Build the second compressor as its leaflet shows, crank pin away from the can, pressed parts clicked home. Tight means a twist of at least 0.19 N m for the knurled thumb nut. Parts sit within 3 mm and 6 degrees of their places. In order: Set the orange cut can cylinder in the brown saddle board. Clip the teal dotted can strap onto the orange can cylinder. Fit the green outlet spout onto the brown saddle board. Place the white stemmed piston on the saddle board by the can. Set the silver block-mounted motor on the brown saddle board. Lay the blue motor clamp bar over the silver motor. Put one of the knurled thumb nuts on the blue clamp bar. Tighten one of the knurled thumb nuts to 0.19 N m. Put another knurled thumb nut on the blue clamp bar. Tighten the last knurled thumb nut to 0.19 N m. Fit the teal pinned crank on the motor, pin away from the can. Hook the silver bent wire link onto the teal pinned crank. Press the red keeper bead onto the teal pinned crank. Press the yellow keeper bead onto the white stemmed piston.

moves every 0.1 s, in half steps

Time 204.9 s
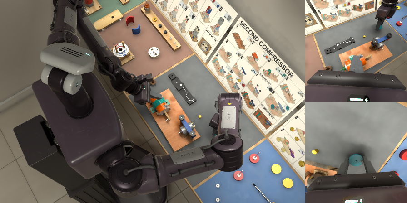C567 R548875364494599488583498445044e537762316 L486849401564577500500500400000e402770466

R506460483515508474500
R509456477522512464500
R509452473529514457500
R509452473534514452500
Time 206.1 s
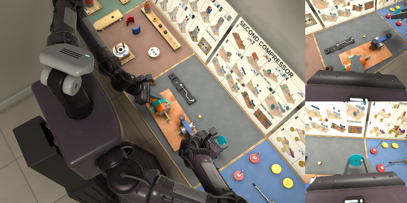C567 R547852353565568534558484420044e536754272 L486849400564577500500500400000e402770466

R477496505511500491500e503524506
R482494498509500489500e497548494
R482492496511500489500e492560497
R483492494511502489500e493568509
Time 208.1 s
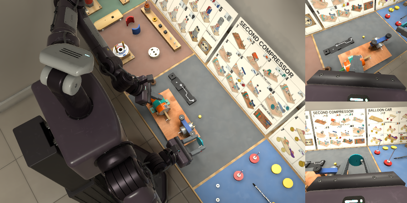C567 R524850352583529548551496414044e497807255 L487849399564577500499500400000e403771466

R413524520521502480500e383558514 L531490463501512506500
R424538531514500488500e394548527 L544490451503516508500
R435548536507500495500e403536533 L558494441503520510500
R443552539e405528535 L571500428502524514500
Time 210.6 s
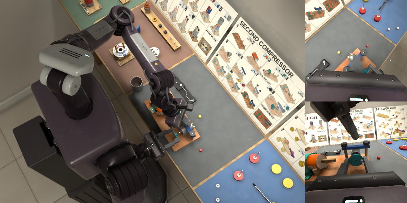C567 R501867365585518549550500413044e457821267 L515854370547586483466500406000e450781450

R505504505 L498526500
R504502502 L498530500
L498532500
L498528500
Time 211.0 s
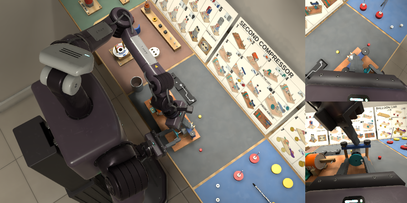C567 R502868366585518549550500413044e457822268 L515859371548586483466500406000e449783450

L496534500
R502500498 L496538500
L496542502
hold
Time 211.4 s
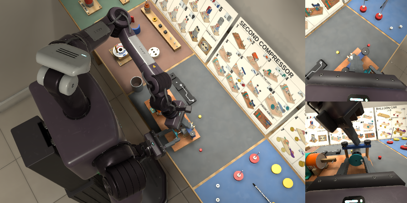C567 R502868366585517549550500413044e457822268 L515859371550585483466500406000e448783451

hold
L496542500503502508500
hold
R506500499
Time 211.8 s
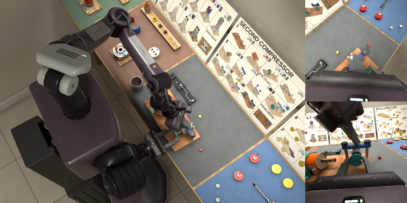C567 R502868366585517549550500413044e457822268 L515859371550585483466500406000e448783450

hold
R506500499
hold
hold
R506500501
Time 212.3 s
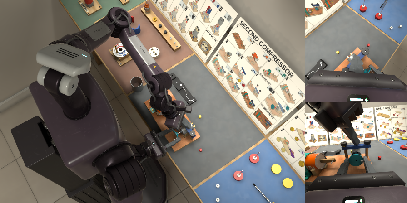C567 R502868366585517549550500413044e457822268 L515859371549585483466500406000e448783450

R508500501
R512500503502502500500
R514500504
R516500504
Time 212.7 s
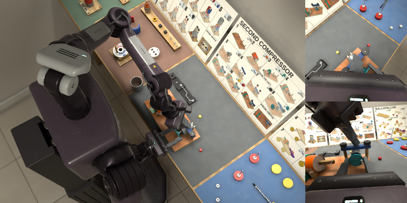C567 R504868367586517549549500413044e458822269 L515859371549585483466501406000e448783450

R515500506
R513500506
R510500503
hold
hold
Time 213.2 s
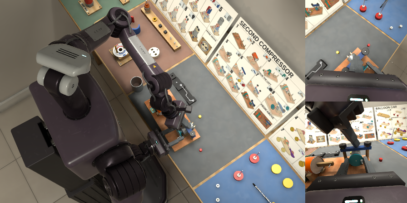C567 R506868367586517549549500413044e458822270 L515859371549585483466501406000e448783450

R510500503
R513500506 L494542499
R519500508 L492542497
R527500511 L490542497
R531500514
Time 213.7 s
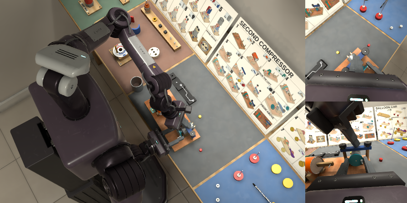C567 R506868367586517549549500413044e459823270 L515859371550585483466501406000e448783450

R531500514 L488542497
hold
hold
hold
R517500508
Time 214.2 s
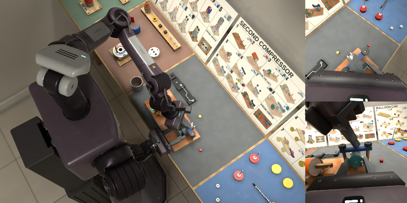C567 R507868368586517549549500413044e459823270 L515859371551585483466502406000e448783451

R513500506 L490542497
R506500501
R498500498 L492542499
R495500495 L494542499
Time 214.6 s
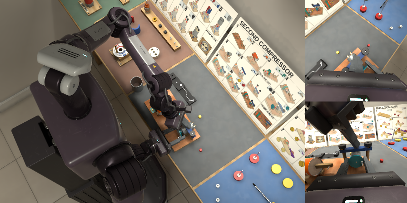C567 R507868368586517549549500413044e459823270 L515859371550585483466500406000e448783451

R493500493 L496542500
R493500493 L496542502
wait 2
R498500498
R504500500
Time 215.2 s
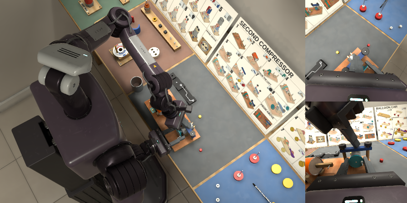C567 R507868368586517549549500413044e459823270 L515859371549585482466500406000e448783451

hold
R504500500500500500510
hold
hold
hold
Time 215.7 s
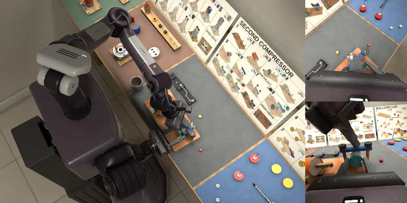C567 R507868368586517549549500413048e459823270 L515859371549585483466500406000e448783450

hold
hold
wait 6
R498502496 L496536502
R491498491 L496528502
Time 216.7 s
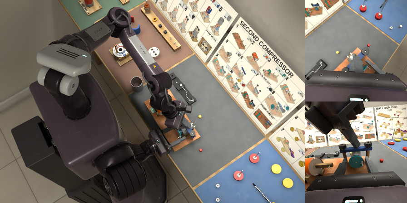C567 R507868368586517549549500413054e459823270 L515859370549585482466500406000e448783451

R482488486 L496512502
R474476483 L496496502
R473460477e480482467 L496476502
R481446472e481476457 L498456502498496502515
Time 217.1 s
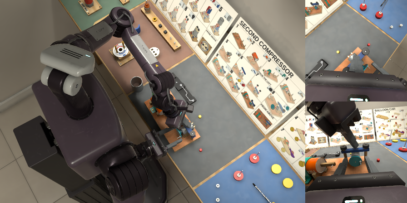C567 R503863364586517549549500413054e456820265 L515857371547587483466500406000e449782450

R506440465500500500500 L497454510491486507500
R535442460500500502500 L497462522484474512500
R564454453495498505500 L500472534476458519500e484488516
R584466452493498509500 L500482546469444526500
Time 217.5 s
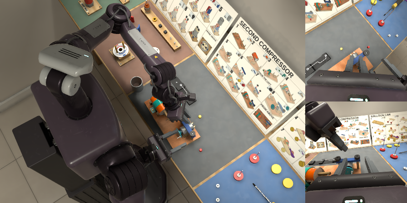C567 R509851355585521549550500413054e462814253 L515849376542589481486486402015e447780453

R593478449490496515500 L500490552466436530500
R593490445488494519500 L495496554466434532500
R593494445485494520500 L497500556470432535500
R589496448483494522500 L497500556472432535500
